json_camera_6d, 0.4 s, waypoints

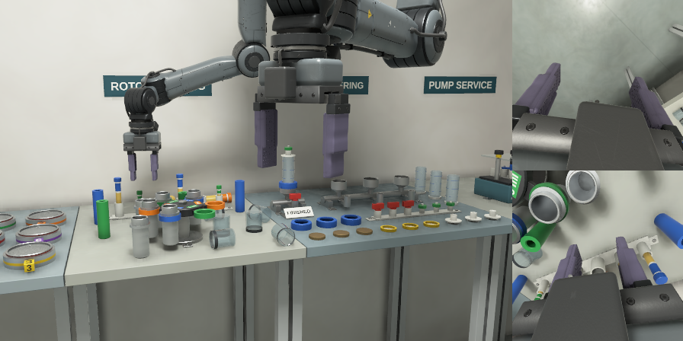R -313 15 1317, 0 98 18, -100 1 -4, 48. L 52 -11 583, 0 98 18, -72 -12 68, 94. Base. Camera 394, 0 -98 -18
{"right": {"position": [-0.313, 0.015, 1.317], "rotation": [0.043, 0.179, -0.983, -0.999, 0.010, -0.042], "gripper": 0.048}, "left": {"position": [0.052, -0.011, 0.583], "rotation": [-0.691, 0.129, -0.711, -0.723, -0.119, 0.680], "gripper": 0.094}, "base": [0.000, 0.000, 0.000]}

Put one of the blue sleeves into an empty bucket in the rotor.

{"right": {"position": [-0.453, 0.023, 1.347], "rotation": [-0.206, 0.176, -0.962, -0.978, -0.029, 0.204], "gripper": 0.048}, "left": {"position": [0.052, -0.011, 0.583], "rotation": [-0.691, 0.130, -0.711, -0.723, -0.119, 0.680], "gripper": 0.094}, "base": [0.000, 0.000, 0.000]}
